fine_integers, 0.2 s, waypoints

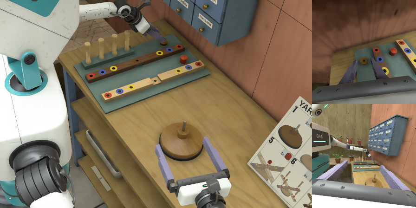R 427 -189 1094, 6 100 -7, 100 -6 -7, 128. L 670 559 858, 69 6 -72, 9 -100 0, 52. Base. Camera 49 -795 2002, 29 62 -73, 93 -36 7
42719,-18899,109406,-13378,-11762,-11693,12800,67002,55854,85833,-28819,-1247,-11637,5187,0,0,0

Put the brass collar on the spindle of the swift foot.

42820,-18839,109400,-13379,-11766,-11688,12800,69486,56183,83233,-28773,-1383,-11623,5187,14,5,-5
